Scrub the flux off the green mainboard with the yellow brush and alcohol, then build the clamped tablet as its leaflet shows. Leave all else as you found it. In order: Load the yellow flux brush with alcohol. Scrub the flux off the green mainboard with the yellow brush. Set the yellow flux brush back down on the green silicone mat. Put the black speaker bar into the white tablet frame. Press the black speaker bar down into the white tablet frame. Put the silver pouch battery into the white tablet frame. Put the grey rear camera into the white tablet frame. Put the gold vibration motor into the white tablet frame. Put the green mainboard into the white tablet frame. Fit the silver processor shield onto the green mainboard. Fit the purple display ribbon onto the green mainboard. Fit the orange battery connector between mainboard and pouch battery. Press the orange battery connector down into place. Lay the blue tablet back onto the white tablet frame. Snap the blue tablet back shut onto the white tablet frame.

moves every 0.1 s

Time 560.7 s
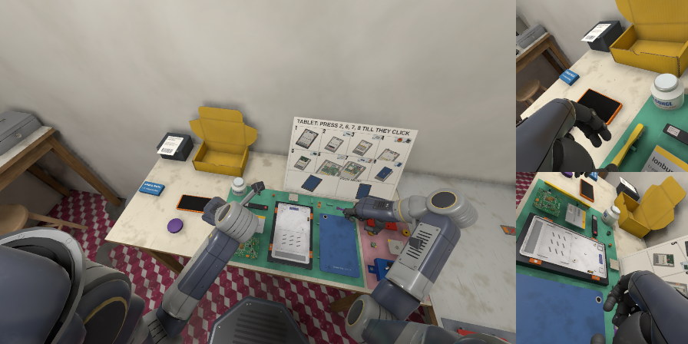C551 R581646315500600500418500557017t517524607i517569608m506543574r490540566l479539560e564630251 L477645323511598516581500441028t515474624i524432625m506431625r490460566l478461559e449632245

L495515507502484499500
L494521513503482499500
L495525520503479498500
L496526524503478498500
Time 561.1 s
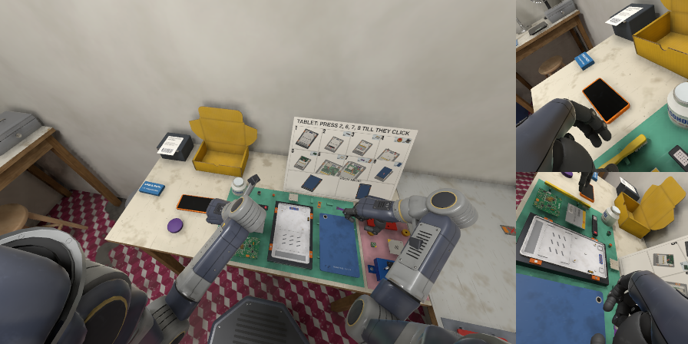C550 R581645315500600500418500557017t517524607i517569608m506543574r490540566l479539560e564630252 L476654329508597522593501463028t515474624i524432625m506431625r490460566l478461559e451633251

L497521520503482499500
L498514513502487499500
L499506506
hold
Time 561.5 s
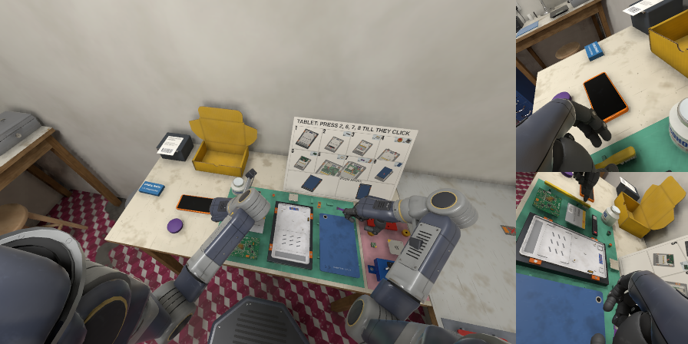C551 R581646315500600500418500557017t517524607i517569608m506543574r490540566l479539560e564630251 L474661335504597526598500483028t515474624i524432625m506431625r490460566l478461559e453633258

hold
L499500499500500500500
L500501500
L500507501
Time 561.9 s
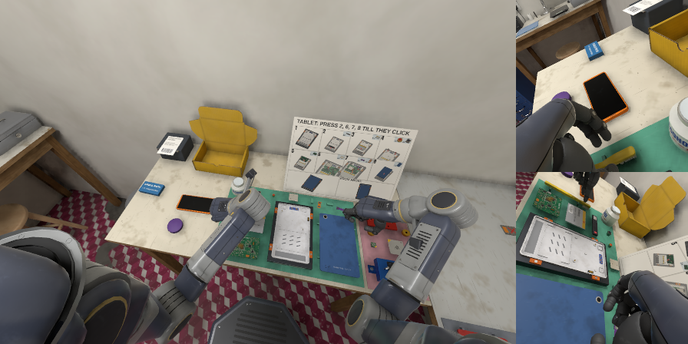C551 R581646315500600500418500557017t517524607i517569608m506543574r490540566l479539560e564630251 L475661336504597526598500483028t515474624i524432625m506431625r490460566l478461559e453633258

L500512503
L500512503
L500509502
L500507501
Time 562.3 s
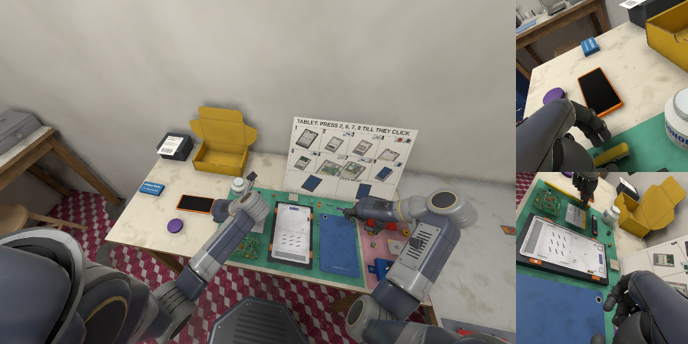C551 R581646315500600500418500557017t517524607i517569608m506543574r490540566l479539560e564630251 L475666337504597525598500483028t515474624i524432625m506431625r490460566l478461559e453633258

L500506501
hold
hold
hold
Lt500496500i500504500m500504500
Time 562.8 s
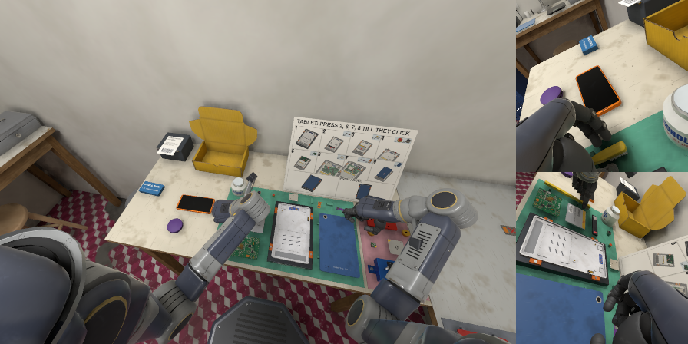C551 R581646315500600500418500557017t517524607i517569608m506543574r490540566l479539560e564630251 L475668338504597526598500483028t515474624i524432625m506431625r490460566l478461559e453633258

L499500499
Li500504500m500504500
Lt500497500i500505500m500504500
Lt500497500m500504500
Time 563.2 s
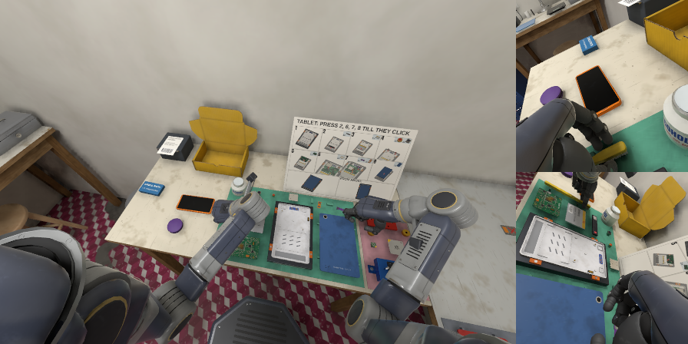C551 R581646315500600500418500557017t517524607i517569608m506543574r490540566l479539560e564630251 L475668338504597525598500483019t515470624i524437625m506436625r490460566l478461559e453633258

Lt500497500i500505500m500504500
Lt500497500i500505500m500504500
Lt500497500i500505500m500504500
Lt500499500m500504500
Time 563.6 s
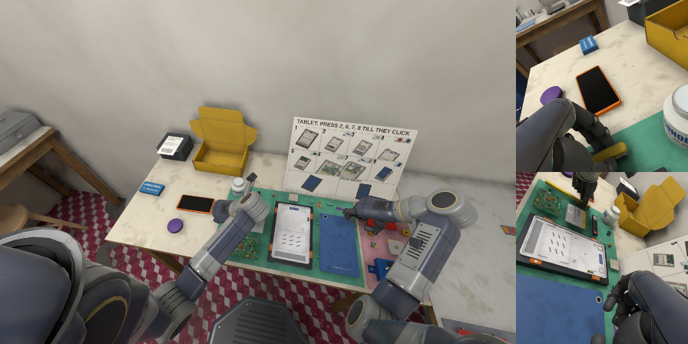C551 R581646315500600500418500557017t517524607i517569608m506543574r490540566l479539560e564630251 L475668338504597525598500483011t515468624i524442626m506441625r490460566l478461559e453633258

Lt500501500i499500500m500502500
Lt500492498i499504499m500503499r500500499
Lt501483495i498507497m500506497r500500497l501500497
Lt502478492i498511496m500509495
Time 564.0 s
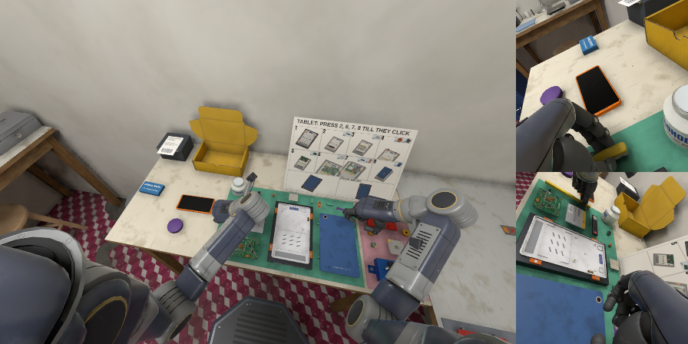C551 R581646315500600500418500557017t517524607i517569608m506543574r490540566l479539560e564630251 L475668338504597525598500483008t515466624i523443625m506442625r490460565l479461558e453633258

Lr500500497
L499495498t502479492i498511496m499510495r500500497l501499498
L499488496i498512496r500500497l501499498
L503482494r500500497l500500498
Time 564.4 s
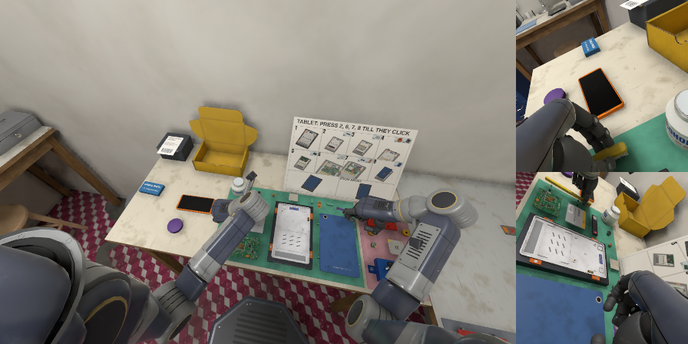C551 R581646315500600500418500557017t517524607i517569608m506543574r490540566l479539560e564630251 L475664337504597525598500483008t515465624i524443626m506442625r490460561l479460555e453633258

L509480494r500500497l500500498
L515477494
L520475494r500499497l500499498
L521476498e514497517
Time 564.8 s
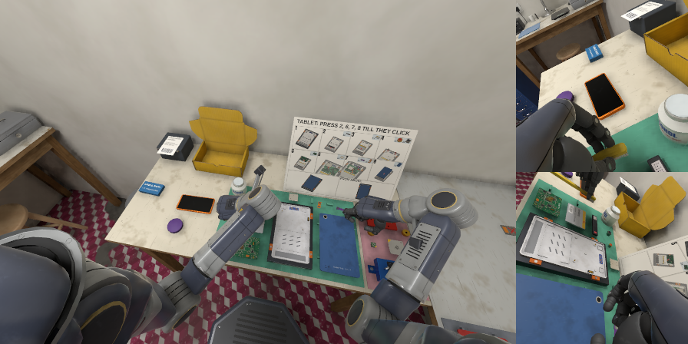C551 R581646315500600500418500557017t517524607i517569608m506543574r490540566l479539560e564630251 L482654334504597526598500483007t515466624i524444626m506442625r491460558l479460553e455632263

L516482503e521497509
L511488510500497500500t503480492r499499499l500499499e527497505
L509491516500493499500e531494508
L508492524500490499500e533490517
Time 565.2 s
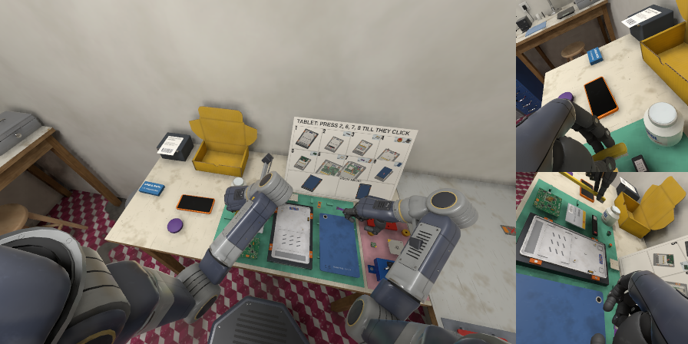C551 R581645315500600500418500557017t517524607i517569608m506543574r490540566l479539560e564630251 L487649340503597526599500490007t515466624i524444626m506442625r490459557l478458551e466630267

L507494535500488500500r500498499
L501497540500489500500
L491499538501493500500
L486501530501497500500
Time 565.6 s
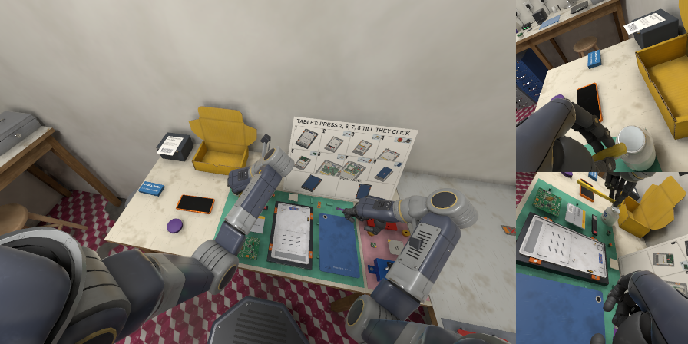C551 R581646315500600500418500557017t517524607i517569608m506543574r490540566l479539560e563630251 L487648355499597526600500503007t515466624i524444626m506442625r490457556l478458551e476623279

L487502520
L491501510
L495500503
hold
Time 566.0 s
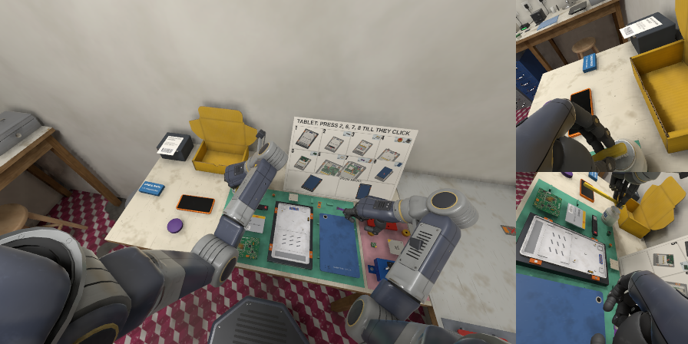C551 R581645315500600500418500557017t517524607i517569608m506543574r490540566l479539560e564630251 L483648361499597526600500504007t515466624i524444626m506442625r490457556l478458551e476622283

hold
L499505499
L499510499500499500500
L499509499
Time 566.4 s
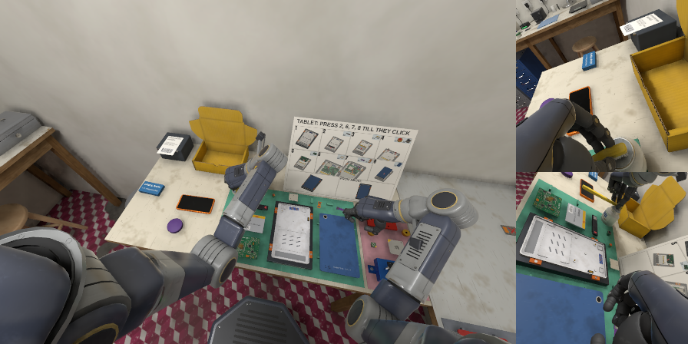C551 R581645315500600500418500557017t517524607i517569608m506543574r490540566l479539560e564630251 L483651361499597526600500504007t515466624i524444626m506442625r490457556l478458551e476622282

L500505500
L500502499
hold
Lt504480493
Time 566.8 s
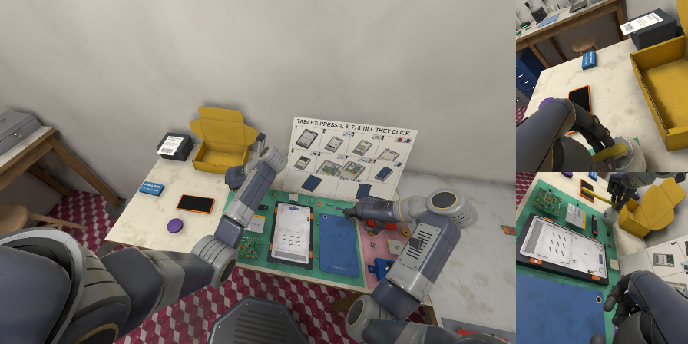C551 R581645315500600500418500557017t517524607i517569608m506543574r490540566l479539560e564630251 L483652362499596527600500504007t515466624i524444626m506442625r490457556l478458551e476622282

L499501499
L500496498
L501492496
L507490488
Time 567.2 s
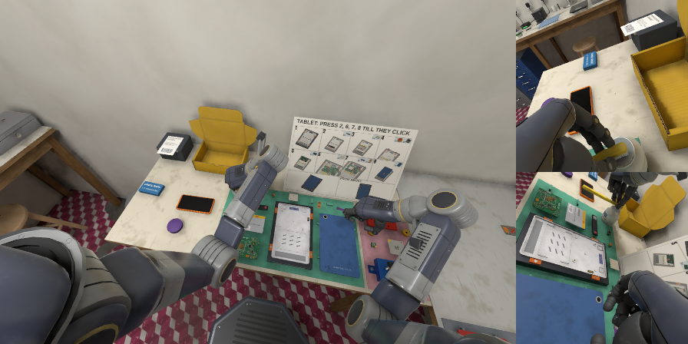C551 R581645315500600500418500557017t517524607i517569608m506543574r490540566l479539560e564630251 L484650360499597526600500504008t516466624i524444626m506443625r490457556l478458551e476622282

L513491479
L513494476
L509496476500501500500
L505499476499505500500
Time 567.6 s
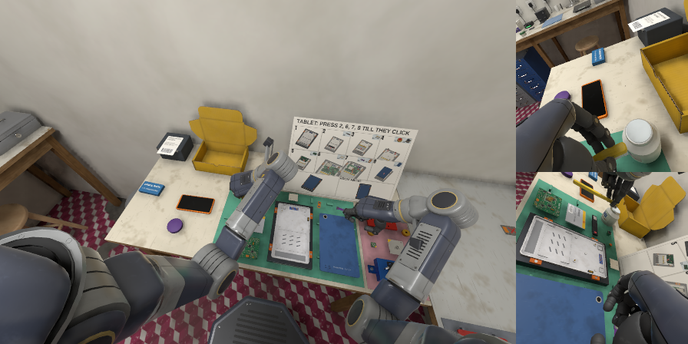C551 R581645315500600500418500557017t517524607i517569608m506543574r490540566l479539560e564630251 L489647350499596526600500503008t516466624i524444626m506443625r490457556l478458551e476624277

L501500475499509500500
L497502467500513500500
L494503459500516499500
R499499499 L493504460500515500500
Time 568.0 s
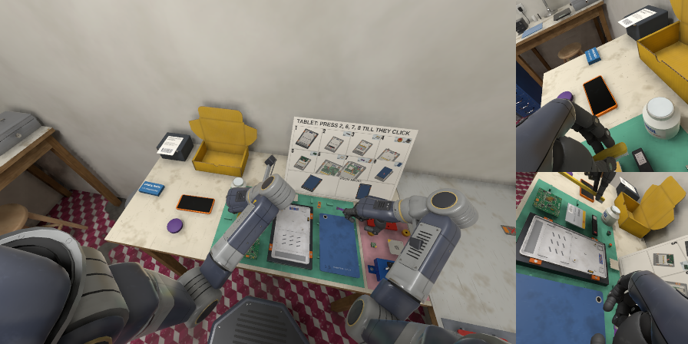C551 R581645315500600500418500557017t517524607i517569608m506543574r490540566l479539560e564630251 L488649335505597526598500482008t516466624i524444626m506443625r490457556l478458551e467630265

L493504466500512500500
L494505472500508500500
L493507475499505500500
L489510469499504500500
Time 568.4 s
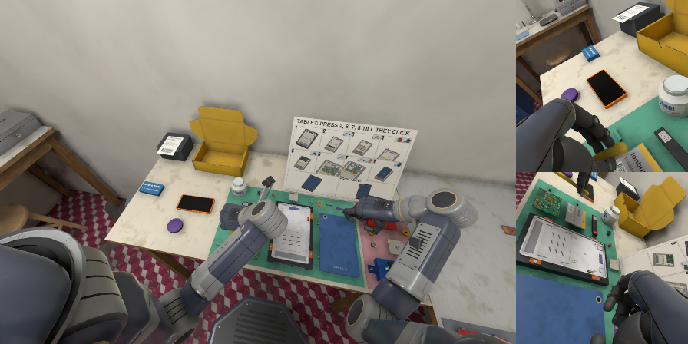C551 R581646315500600500418500557017t517524607i517569608m506543574r490540566l479539560e564630251 L486651322508597525595499470008t516466624i524444626m506443625r490457556l478458551e456633254

L485513461500504500500
L484514458500504500500
L485514460500504500500
L488511469500503500500
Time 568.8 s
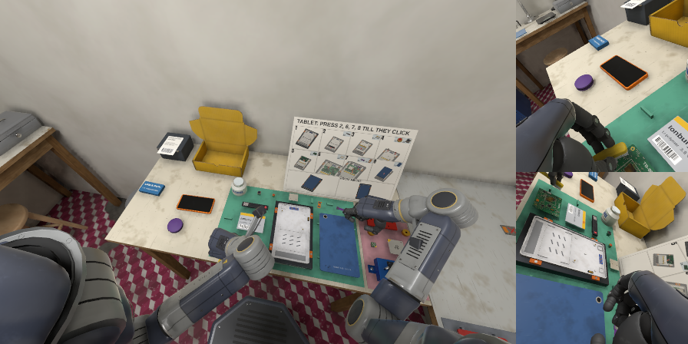C550 R581645315500600500418500557017t517524607i517569608m506543574r490540566l479539560e564630252 L480658305510596525593500464008t516466624i524444626m506443625r490457556l478458551e440631242

L492508480500502500500
L496504490
hold
hold
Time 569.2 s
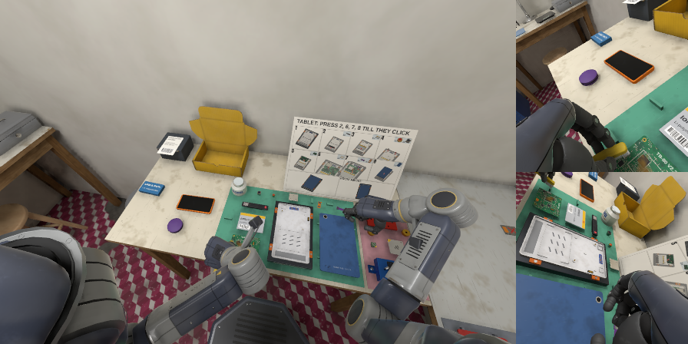C550 R581645316500600500418500557017t517524607i517569608m506543574r490540566l479539560e564630252 L478659301510596525593500463008t516466624i524444626m506443625r490457556l478458551e434629239

L507504504499501501500
L513509509499503501500
L516511510500503500500
L515511507500503500500
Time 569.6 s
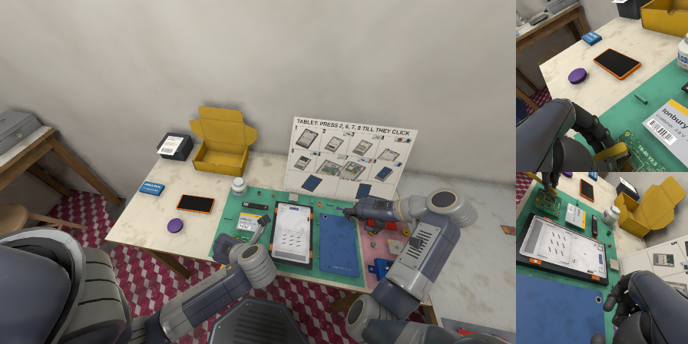C551 R581645315500600500418500557017t517524607i517569608m506543574r490540566l479539560e564630252 L484663305510597523592500460008t516466624i524444626m506443625r490457556l478458551e438631242

L512509500
L507506496
L497503501
L491501506
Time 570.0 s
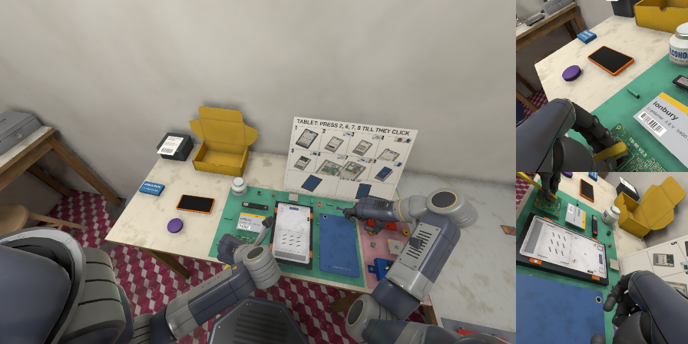C550 R581645315500600500418500557017t517524607i517569608m506543574r490540566l479539560e564630252 L485665306510597523591500459008t516466624i524444626m506443625r490457556l478458551e440631243

L498501501t502479493m499508496
L509501493
L514501487
L511501486
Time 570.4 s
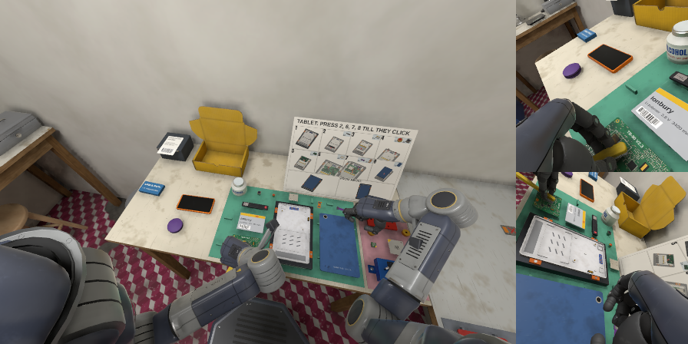C551 R581646315500600500418500557017t517524607i517569608m506543574r490540566l479539560e564630252 L489665303510597524591500459007t515466624i524444626m506443625r490457556l478458551e441631244

L500501495
L489501505
L484501511
L487501512
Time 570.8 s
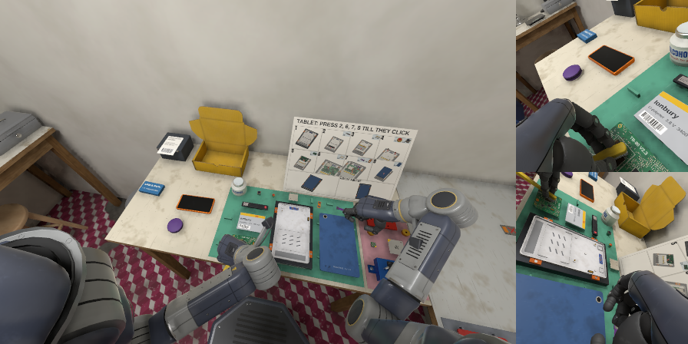C550 R581645316500600500418500557017t517524607i517569608m506543574r490540566l479539560e564630252 L485665305510597523591500459008t515466624i524444626m506443625r490457556l478458551e440631243

L498501504
L509501494
L513501487
L511501486
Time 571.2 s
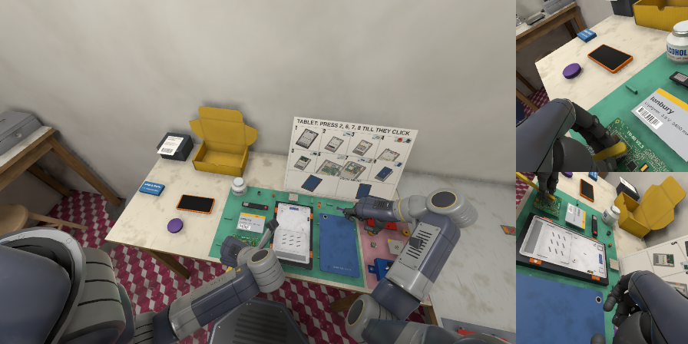C551 R581645315500600500418500557017t517524607i517569608m506543574r490540566l479539560e564630252 L488665304510597523591500459007t515466624i524444626m506443625r490457556l478458551e441631244

L500501494
L489501504
L484501511
L487501513
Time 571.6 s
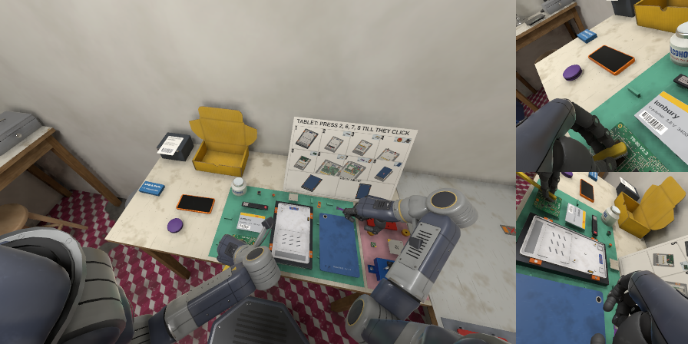C550 R581645316500600500418500557017t517524607i517569608m506543574r490540566l479539560e564630252 L485665306510597523591500459008t515466624i524444626m506443625r490457556l478458551e440631243

L498501504
L509501493
L514501487
L511501486
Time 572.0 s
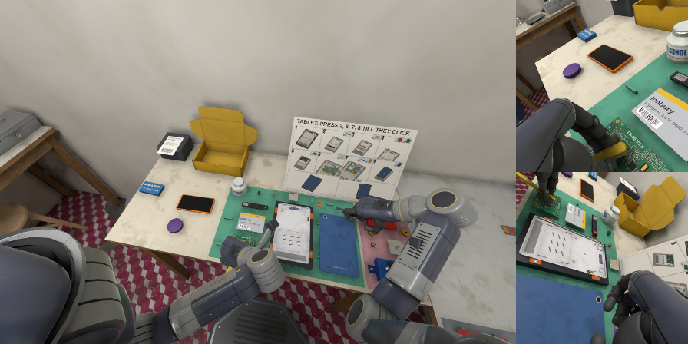C550 R581645315500600500418500557017t517524607i517569608m506543574r490540566l479539560e564630252 L489665303510597523591500459007t515466624i524444626m506443625r490457556l478458551e441631244

L500501494
L490501504
L490501505
hold
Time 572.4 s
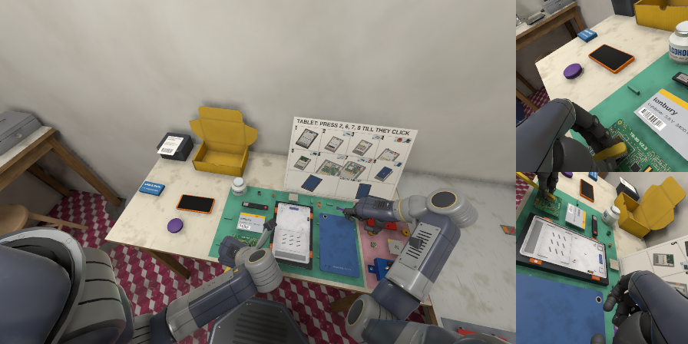C550 R581645316500600500418500557017t517524607i517569608m506543574r490540566l479539560e564630252 L487665304510597523591500459008t515466624i524444626m506443625r490457556l478458551e440631243

hold
L498501499
L497501500
L493501506
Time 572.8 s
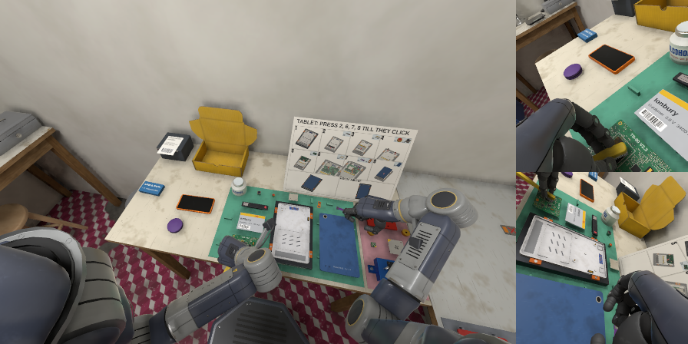C550 R581645316500600500418500557017t517524607i517569608m506543574r490540566l479539560e564630252 L486665304510597523591500459008t515466624i524444626m506443625r490457556l478458551e439631243

L491501510
L499501503
L509501494
L513501487
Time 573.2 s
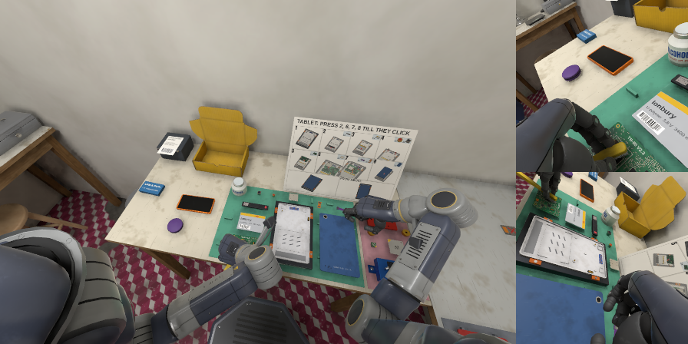C550 R581645315500600500418500557017t517524607i517569608m506543574r490540566l479539560e564630252 L487665304510597523591500459007t515466624i524444626m506443625r490457556l478458551e441631243

L511501486
L500501494
L489501505
L484501511
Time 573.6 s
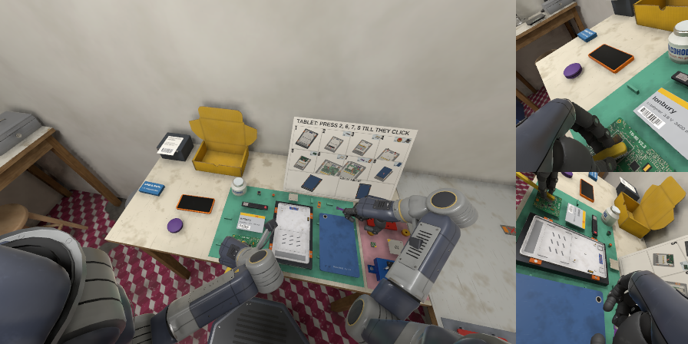C550 R581645316500600500418500557017t517524607i517569608m506543574r490540566l479539560e564630252 L487665303510597523591500459008t515466624i524444626m506443625r490457556l478458551e440631243

L487501512
L498501504
L509501494
L514501487i497512495m500508497
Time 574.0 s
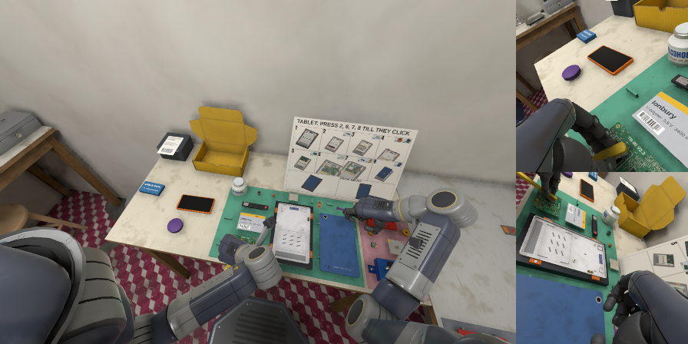C550 R581645315500600500418500557017t517524607i517569608m506543574r490540566l479539560e564630252 L487665305510597523591500459007t515466624i524444626m506443625r490457556l478458551e441631243

L511501486
L500501494
L489501505
L485501511
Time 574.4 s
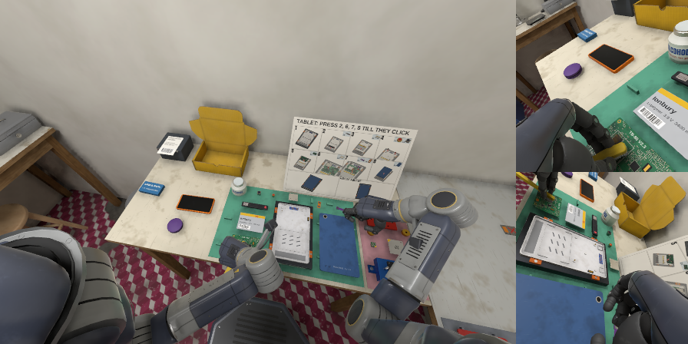C550 R581645316500600500418500557017t517524607i517569608m506543574r490540566l479539560e564630252 L487665303510597523591500459008t515466624i523444626m506443625r490457556l478458551e440631243

L487501512
L498501504
L509501494
L514501487
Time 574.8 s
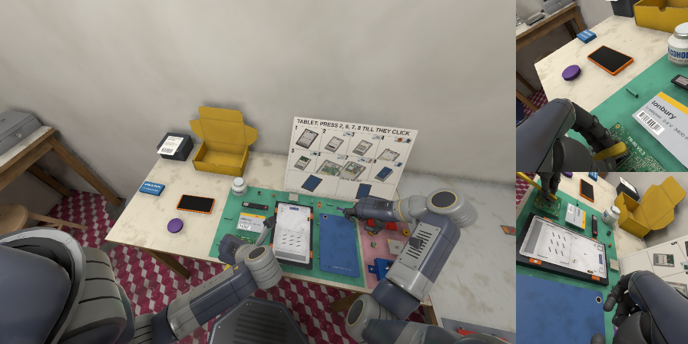C550 R581645315500600500418500557017t517524607i517569608m506543574r490540566l479539560e564630252 L487665304510597523591500459008t515466624i523444626m506443625r490457556l478458551e441631243

L511501486
L500501494
L489501504
L484501511
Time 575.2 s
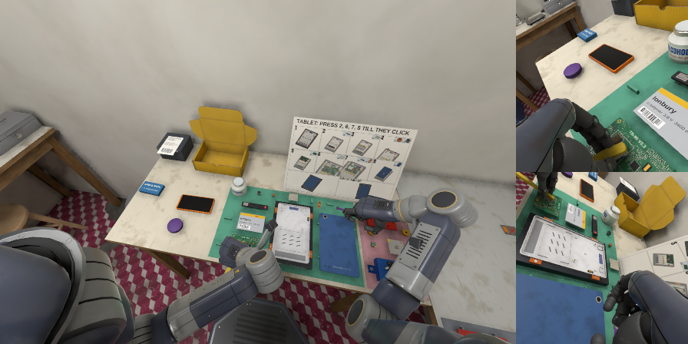C550 R581645316500600500418500557017t517524607i517569608m506543574r490540566l479539560e564630252 L487665303510597523591500459008t515466624i523444626m506443625r490457556l478458551e440631243

L487501512
L498501504
L509501494
L514501487
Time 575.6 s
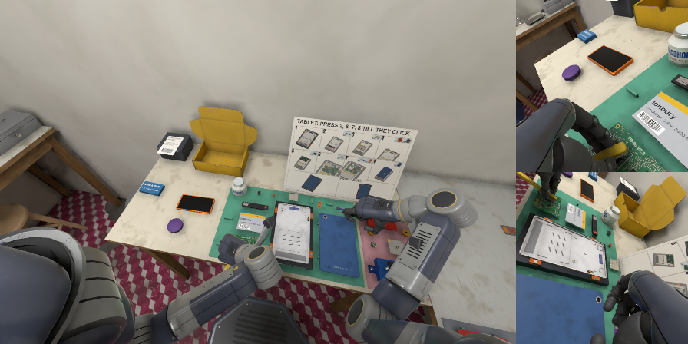C550 R581645315500600500418500557017t517524607i517569608m506543574r490540566l479539560e564630252 L487665305510597523591500459008t515466624i523444626m506443625r490457556l478458551e441631243

L511501486
L500501494
L489501504
L484501511
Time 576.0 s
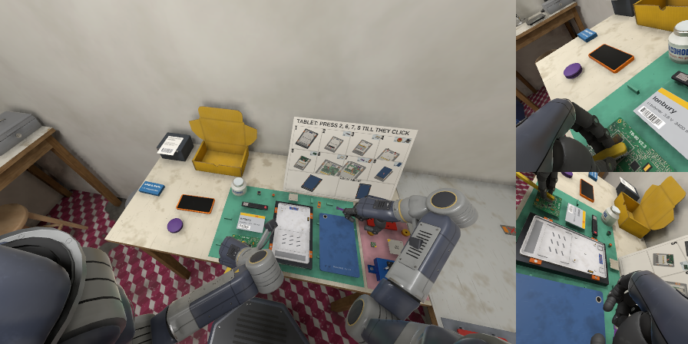C550 R581645316500600500418500557017t517524607i517569608m506543574r490540566l479539560e564630252 L486665304510597523591500459008t515466624i523444626m506443625r490457556l478458551e440631243

L487501512
L499501504
L509501494
L513501487
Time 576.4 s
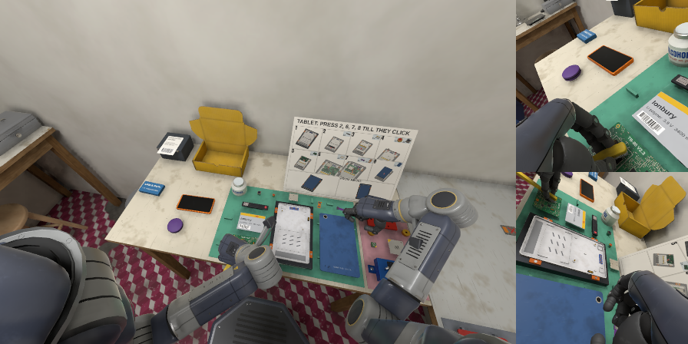C551 R581645315500600500418500557017t517524607i517569608m506543574r490540566l479539560e564630252 L487665304510597523591500459008t515466624i523444626m506443625r490457556l478458551e441631243

L511501486
L500501495
L489501505
L485501511e493498496
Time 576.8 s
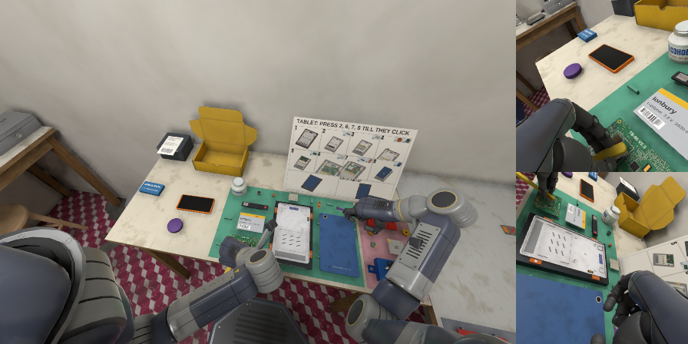C550 R581645316500600500418500557017t517524607i517569608m506543574r490540566l479539560e564630252 L487665303510597523591500459008t515466624i523444626m506443625r490457556l478458551e440631243

L486500512
L490495507
L493490500
L492488493
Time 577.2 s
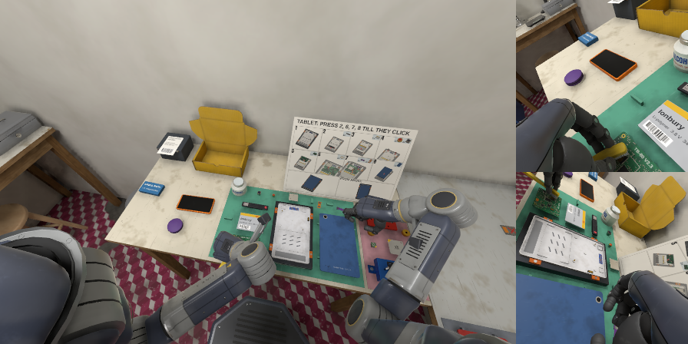C551 R581646315500600500418500557017t517524607i517569608m506543574r490540566l479539560e564630251 L483663306510597523591500459008t515466624i523444626m506442625r490457556l478458551e439631242

L488489488
L487491488
L490494490
L495497494
